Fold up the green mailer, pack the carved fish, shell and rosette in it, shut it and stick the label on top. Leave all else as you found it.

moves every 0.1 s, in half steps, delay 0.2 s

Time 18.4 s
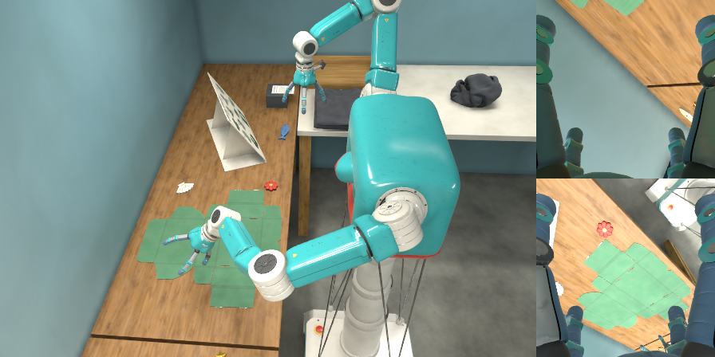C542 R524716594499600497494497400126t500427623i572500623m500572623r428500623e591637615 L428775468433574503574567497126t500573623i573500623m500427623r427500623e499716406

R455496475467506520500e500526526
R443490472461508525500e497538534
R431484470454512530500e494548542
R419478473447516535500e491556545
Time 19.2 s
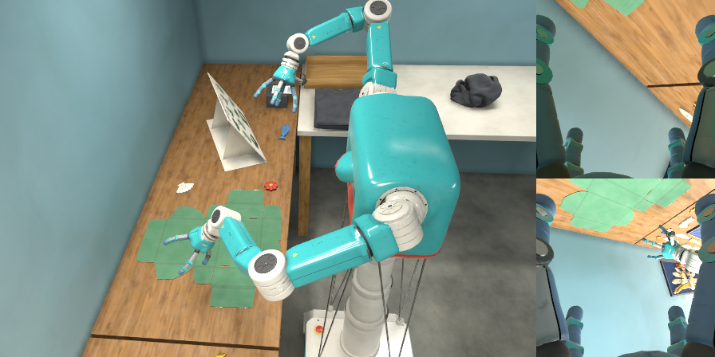C542 R493709583455568442493433426126t500427623i572500623m500572623r428500623e586658632 L428775468433574503574567497126t500573623i573500623m500427623r427500623e499716406

R384478523445540529500e450588530
R383496531446544522500e442590522
R382516534452548514500e431588511
R386540534457550505500e427588502
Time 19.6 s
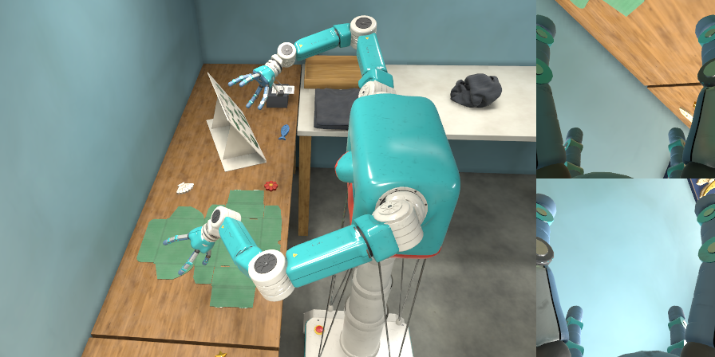C542 R467703588426529440494407463126t500427623i572500623m500572623r428500623e576677638 L428775468433574503574567497126t500573623i573500623m500427623r427500623e499716406

R393562525464548496500
R403586512470546486500e418578480
R415604494478542479500
R430618477485538469500
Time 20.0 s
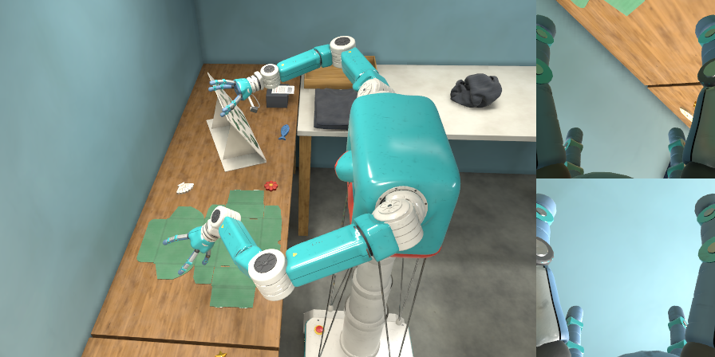C542 R442716594408517464484401495126t500427623i572500623m500572623r428500623e558695637 L428775468433574503574567497126t500573623i573500623m500427623r427500623e499716406

R445618462492532466500e419550456
R461618449498526464500e423546450
R478612442504520462500e428538446
R492600438508516462500
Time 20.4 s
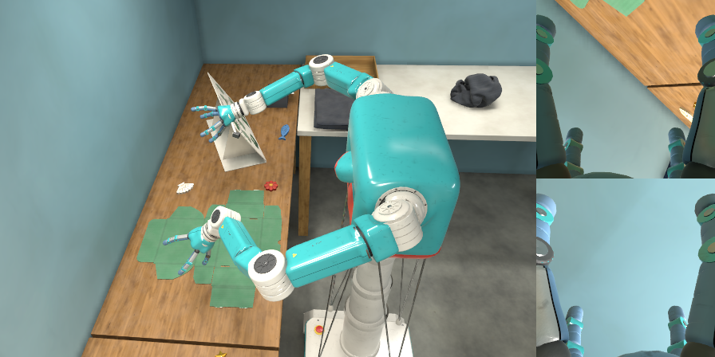C542 R428744587409538485460409509126t500427623i572500623m500572623r428500623e540707627 L428775468433574503574567497126t500573623i573500623m500427623r427500623e499716406

R502588438511512463500
R508574442510508468500
R513560449512504471500
R516548456512502476500
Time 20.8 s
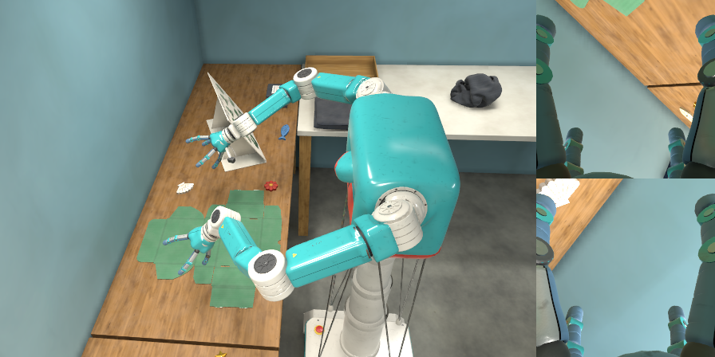C542 R428766574422562496438422508126t500427623i572500623m500572623r428500623e527712615 L428775468433574503574567497126t500573623i573500623m500427623r427500623e499716406

R514534466509502481500
R512522476508500488500
R507510486504500494500
R504502494501500497500
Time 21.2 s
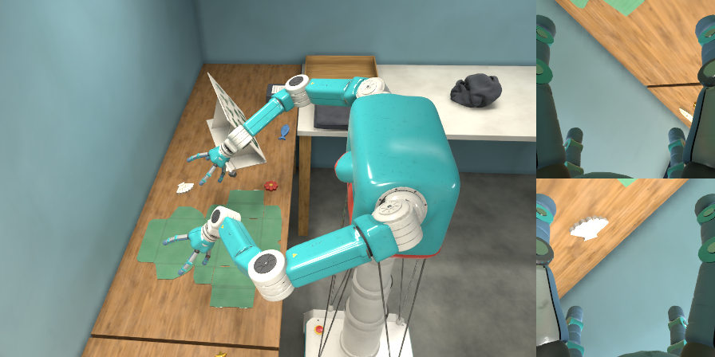C542 R431775566432573502427432503126t500427623i572500623m500572623r428500623e522714608 L428775468433574503574567497126t500573623i573500623m500427623r427500623e499716406

hold
R503496501
hold
hold
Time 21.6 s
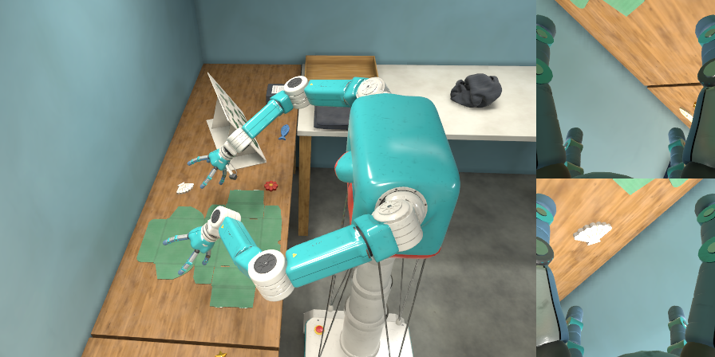C542 R431776565433574503426433503126t500427623i572500623m500572623r428500623e521714607 L428775468433574503574567497126t500573623i573500623m500427623r427500623e499716406

hold
hold
R504494500
hold
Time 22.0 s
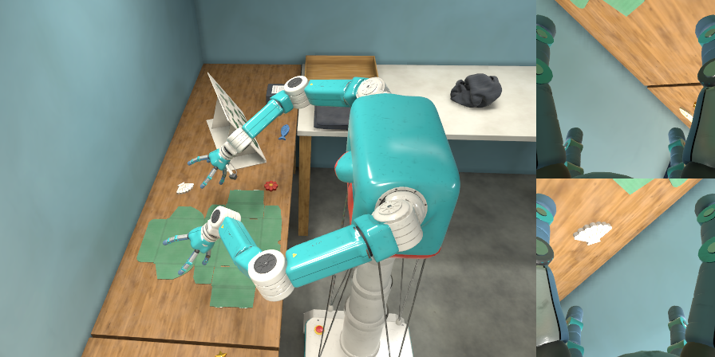C542 R431776565433574502426433503126t500427623i572500623m500572623r428500623e521714607 L428775468433574503574567497126t500573623i573500623m500427623r427500623e499716406

hold
hold
R499538503500500504500 L499538492500500504500
R497576508499500509500 L496580484499498509500
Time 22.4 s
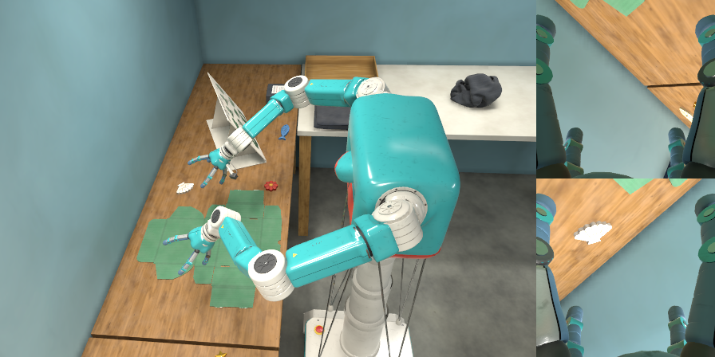C542 R431775566433574502426433503126t500427623i572500623m500572623r428500623e521714608 L428775468433574503574567497126t500573623i573500623m500427623r427500623e499716406

R497584508500498511500e511556480 L496590486500500511500
R498570505501498513500e511548480 L496574491500500511500
R502560504 L500562494499500509500
R503548501500500504500 L503548497500500506500
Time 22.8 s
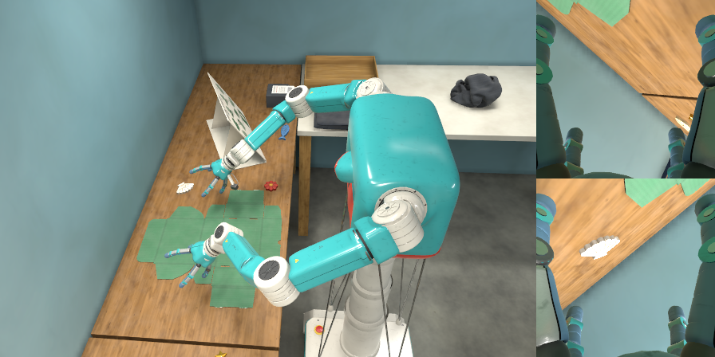C542 R430792567428569502431427502126t500427623i572500623m500572623r428500623e524726604 L426793465428569502569572497126t500573623i573500623m500427623r427500623e503727409

R503526501 L504526498
R502506499501500502500 L502506499
hold
hold
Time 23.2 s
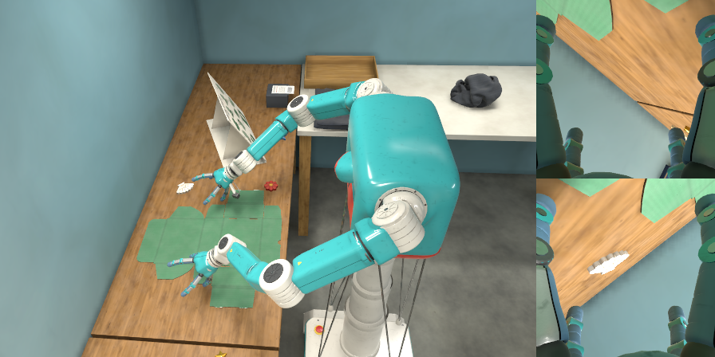C542 R430799567426567502433426502126t500427623i572500623m500572623r428500623e525731601 L426800464426567502567574497126t500573623i573500623m500427623r427500623e505732411

hold
hold
R501494502
hold
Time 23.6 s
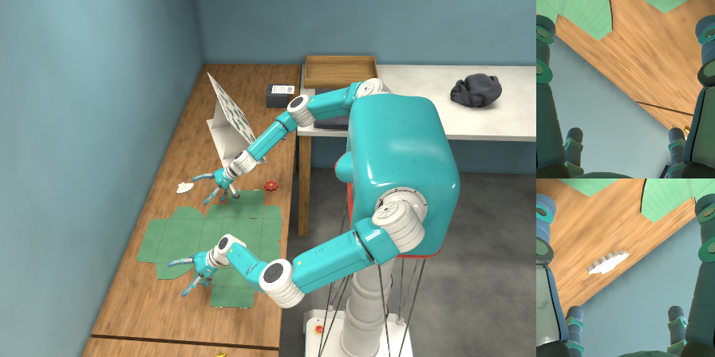C542 R430799567426567502433426502126t500427623i572500623m500572623r428500623e525731601 L426800464426567502567574497126t500573623i573500623m500427623r427500623e505732411

R500496500
hold
hold
hold
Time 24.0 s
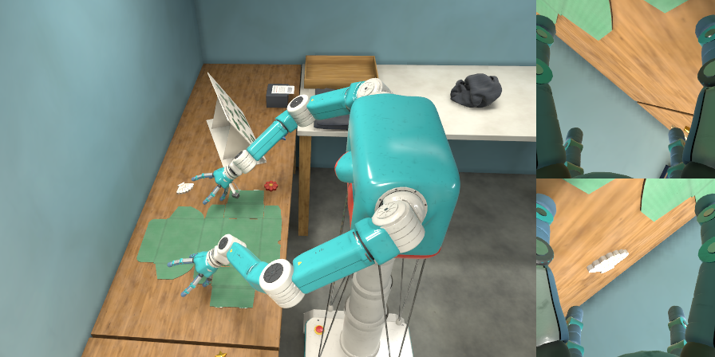C542 R430799568426567502433426502126t500427623i572500623m500572623r428500623e525730601 L426800464426567502567574497126t500573623i573500623m500427623r427500623e505732411

R503502501 L503502501
R503508503 L503508501
R504510505 L503510503
R504508505500502500500 L505508502
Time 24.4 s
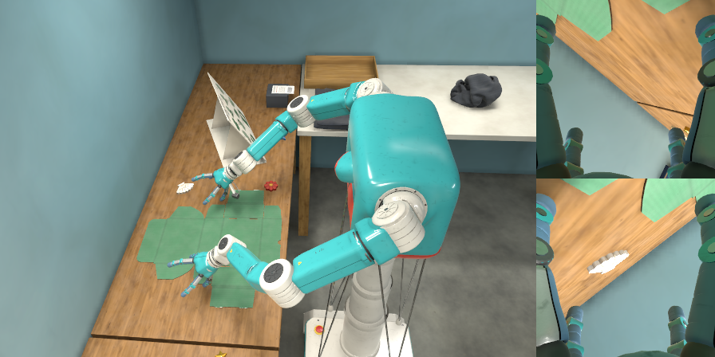C542 R430800568426567502433426502126t500427623i572500623m500572623r428500623e525731600 L426801464426567502567574497126t500573623i573500623m500427623r427500623e505733411

R503504503 L505508502
L504508500e499500507
L503504501
hold
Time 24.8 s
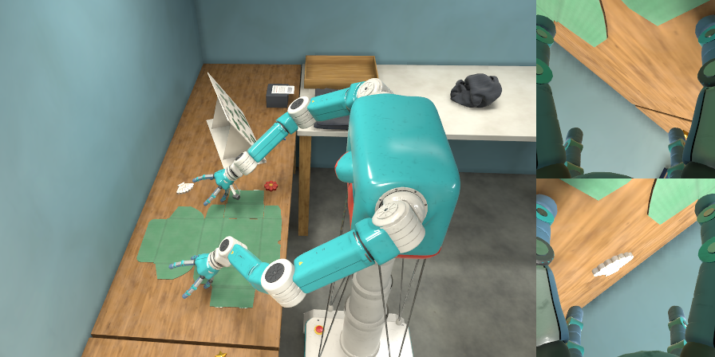C542 R430802568426567503433426503126t500428624i572500623m500572623r428500623e525732600 L427803465426567502567574497126t500572623i573500623m500427623r427500623e506733413

hold
R507498495t500498499 L509500505
R515498489 L516500508t500502499
R522498484t500497499 L521498504
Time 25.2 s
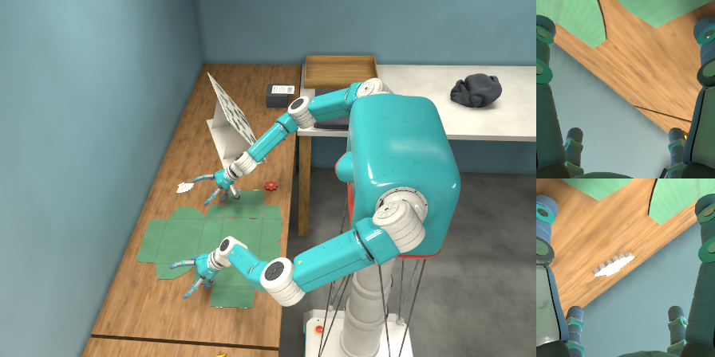C542 R431802568426568503433426503126t500429624i572500623m500572623r428500623e525732600 L428803465426568502568574497126t500571624i573500623m500427623r427500623e506733413

R527498482 L527498497t500504499
R530498479 L530498488t500504499
R534498477t500496499 L533498480500502500500
R539500475 L538498478t500505498
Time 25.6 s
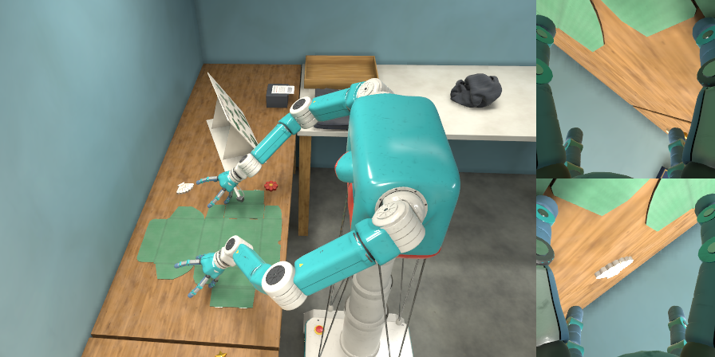C542 R436801564426567503433426503126t500429624i572500623m500572623r428500623e528734602 L433803465426567503567574497126t500571624i573500623m500427623r427500623e507734409

R545500477t500496498e516510513 L543500478
R550500479498502501500e519510514 L546500481e511502465
R553500482e523512514 L551500481
R556500483t500495498e523512514 L553500482t500505498
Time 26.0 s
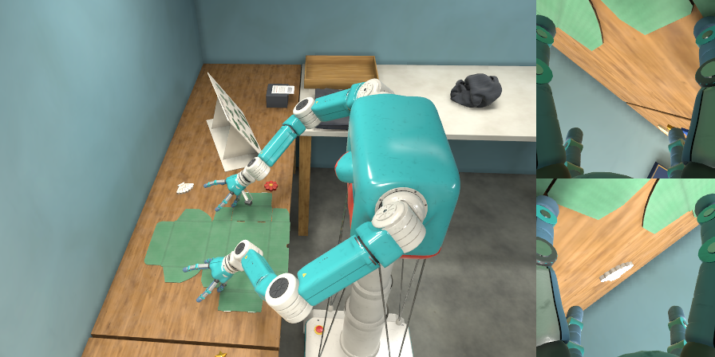C542 R445801560426567503433426503126t500429624i572500623m500572623r428500623e531736605 L441803461426568503567574497126t500572624i573500623m500427623r427500623e509735400

R558500484t500495498 L556500483
R561500485t500495498 L557500485498502501500t500505497
R559500486500502500500t500495498 L556500488
R552500489t500495498 L549500488
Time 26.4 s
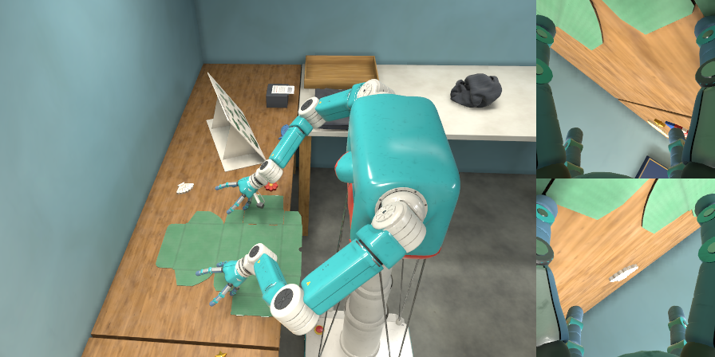C542 R457801556426567503433426504126t500428623i572500623m500572623r428500623e537738608 L453803457426567504567574496126t500572624i573500623m500427623r427500623e513736393

R544500490 L544500490
R536500494t500495498 L536500492e509500485
R530500494 L528500495t500503499
R516500498t500495498 L516498496
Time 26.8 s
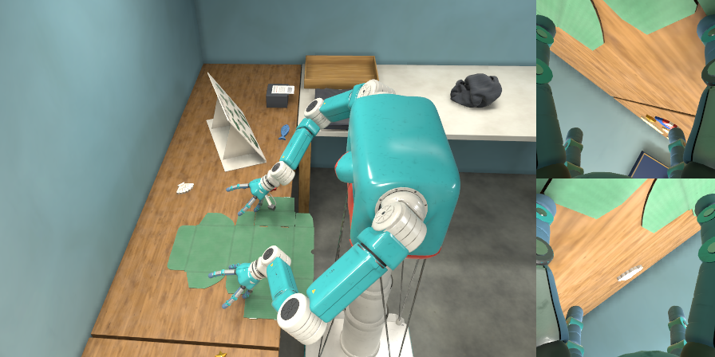C542 R467801554426567504433426504126t500427623i572500623m500572623r428500623e542740610 L462803455426567504567574496126t500573622i573500623m500427623r427500623e516737389

hold
L502500499
R503502501
R503500501t500496498 L502498499t500502500
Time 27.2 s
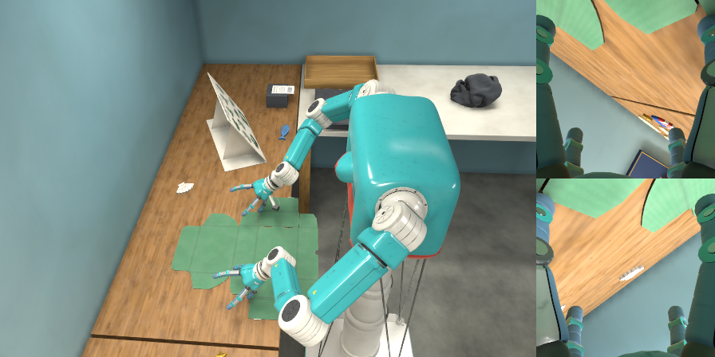C542 R468801554426567504433426504126t500427623i572500623m500572623r428500623e543741610 L464803455426567504567574496126t500574622i573500623m500427623r427500623e517737388

R503490501e493492503 L500488500
R499478503 L497480499
R489474511t500501500 L487476499t500499500
R483480522t500503502 L480482498t500498501
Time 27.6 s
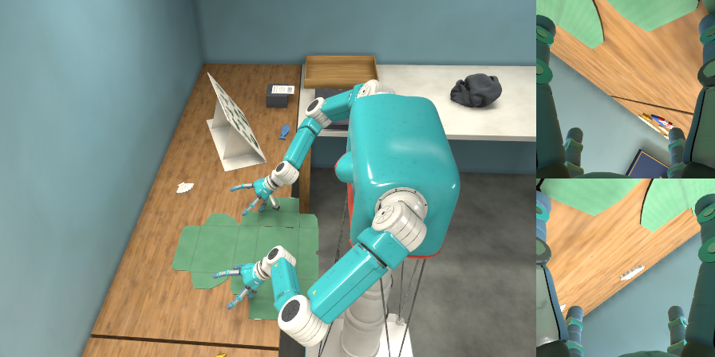C542 R469799554426567504433426504126t500423621i572500623m500572623r428500623e542739611 L464801455426568503567574495126t500576622i573500623m500427623r427500623e516736388

R485494521t500504502 L482496499t500498501
R491506515 L489506500500502500500
R496506506 Lt500499500
L502500499
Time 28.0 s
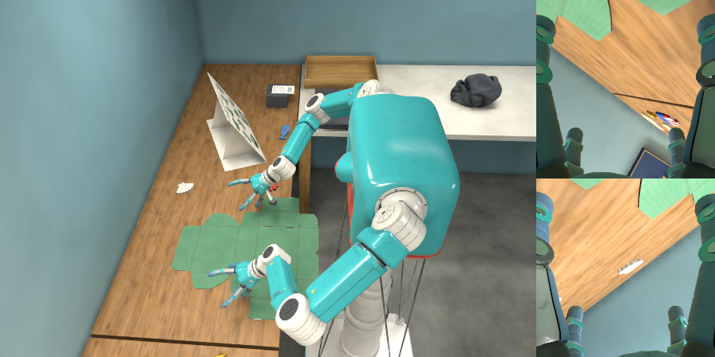C542 R465798558426567504433426504126t500427623i572500623m500572623r428500623e542737613 L460800455426568504567574495126t500573623i573500623m500427623r427500623e515735388

L502498499
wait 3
R502500499
hold
hold
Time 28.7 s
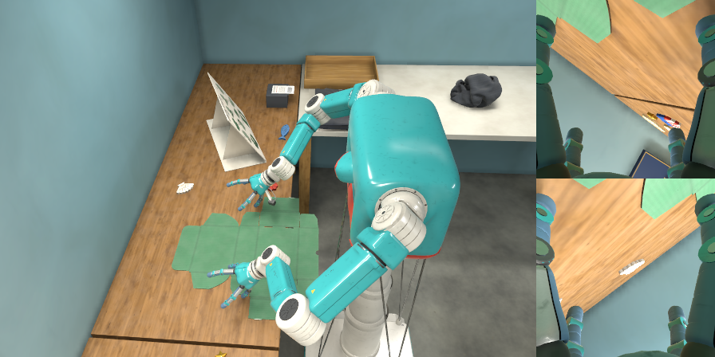C542 R465798558426567504433426504126t500427623i572500623m500572623r428500623e542737613 L460801454426568504567574495126t500573623i573500623m500427623r427500623e516735388

hold
R502504499 L503504501
R504508498 L503510501
R506510500500502500500 L503512501
R506510500 L504510500
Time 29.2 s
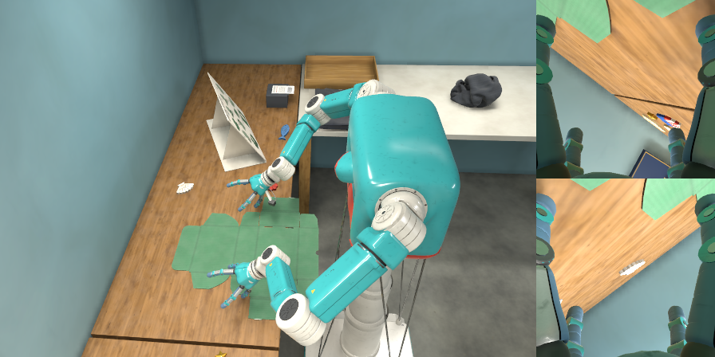C542 R465800558426567504433426504126t500427623i572500623m500572623r428500623e542738613 L460802455426567504567574495126t500573623i573500623m500427623r427500623e516736388

R504506498 L504506500
hold
hold
Rt500498499 Lt500503499
